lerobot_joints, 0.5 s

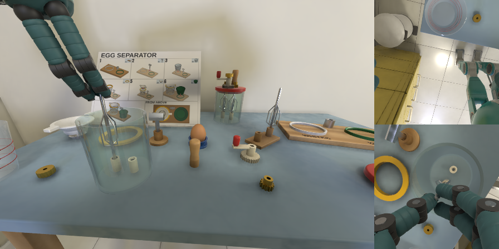R joints 130 18 -84 89 96 -91 -102, 421 109 171, 24 -16 -96, -93 -33 -18, 0, tips 0 -8 146, 12 7 147, -12 4 146. L joints 80 101 -24 111 -65 115 -48, 372 379 311, 0 0 -100, 0 -100 0, 126, tips 0 75 145, 12 -74 147, -12 -74 147. Torso joints 426. Base. Head -6 22. Camera 194 -10 197, 92 -10 -38, -11 -99 0
{"right_j1.pos": 130.3, "right_j2.pos": 18.4, "right_j3.pos": -84.4, "right_j4.pos": 89.0, "right_j5.pos": 96.0, "right_j6.pos": -90.9, "right_j7.pos": -101.6, "right_grip.pos": 0, "right_thumb_x.pos": 0.0, "right_thumb_y.pos": -7.9, "right_thumb_z.pos": 145.7, "right_index_x.pos": 11.5, "right_index_y.pos": 7.3, "right_index_z.pos": 147.5, "right_middle_x.pos": -11.5, "right_middle_y.pos": 3.9, "right_middle_z.pos": 146.0, "left_j1.pos": 79.7, "left_j2.pos": 100.7, "left_j3.pos": -24.1, "left_j4.pos": 110.7, "left_j5.pos": -64.5, "left_j6.pos": 114.5, "left_j7.pos": -48.0, "left_grip.pos": 100, "left_thumb_x.pos": 0.0, "left_thumb_y.pos": 75.1, "left_thumb_z.pos": 145.5, "left_index_x.pos": 11.5, "left_index_y.pos": -74.0, "left_index_z.pos": 146.6, "left_middle_x.pos": -11.5, "left_middle_y.pos": -74.0, "left_middle_z.pos": 146.5, "t1.pos": 426.0, "forward.pos": 0.0, "left.pos": 0.0, "turn_left.pos": 0.0, "pan.pos": -6.1, "tilt.pos": 22.2}

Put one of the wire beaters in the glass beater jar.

{"right_j1.pos": 128.8, "right_j2.pos": 16.8, "right_j3.pos": -85.5, "right_j4.pos": 87.4, "right_j5.pos": 94.3, "right_j6.pos": -89.8, "right_j7.pos": -101.9, "right_grip.pos": 0, "right_thumb_x.pos": 0.0, "right_thumb_y.pos": -4.7, "right_thumb_z.pos": 144.9, "right_index_x.pos": 11.5, "right_index_y.pos": 2.6, "right_index_z.pos": 145.7, "right_middle_x.pos": -11.5, "right_middle_y.pos": 3.4, "right_middle_z.pos": 145.9, "left_j1.pos": 79.7, "left_j2.pos": 100.7, "left_j3.pos": -24.1, "left_j4.pos": 110.7, "left_j5.pos": -64.5, "left_j6.pos": 114.5, "left_j7.pos": -48.0, "left_grip.pos": 100, "left_thumb_x.pos": 0.0, "left_thumb_y.pos": 75.1, "left_thumb_z.pos": 145.5, "left_index_x.pos": 11.5, "left_index_y.pos": -74.0, "left_index_z.pos": 146.6, "left_middle_x.pos": -11.5, "left_middle_y.pos": -74.0, "left_middle_z.pos": 146.6, "t1.pos": 426.0, "forward.pos": 0.0, "left.pos": 0.0, "turn_left.pos": 0.0, "pan.pos": -6.1, "tilt.pos": 22.2}
